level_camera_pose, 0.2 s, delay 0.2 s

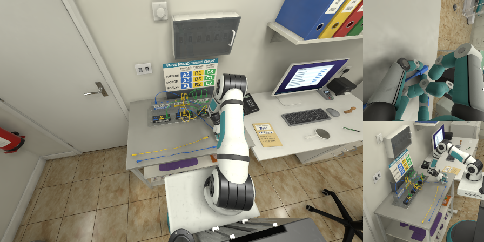R 326 874 460, 45 70 -55, -60 -22 -77, 25, tips 0 -15 146, 26 -8 108, 16 21 108, -11 16 147, 20 7 93. Base. Camera 1732, 0 81 59, 100 0 0
R582718365545570445440478423025t500500500i500500500m500500500r500500500l500500500 B500500500

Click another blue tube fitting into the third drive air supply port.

R582718365545570445440478423000t500523491r513482489l499500501
